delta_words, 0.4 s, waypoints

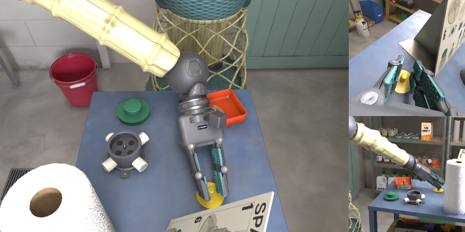R 71 507 240, 21 57 -80, -97 0 -25, 24. Camera 555, 0 77 64, 100 0 0

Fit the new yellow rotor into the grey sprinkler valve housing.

R right 1 down 5 near 2 tipaway 0 close 24
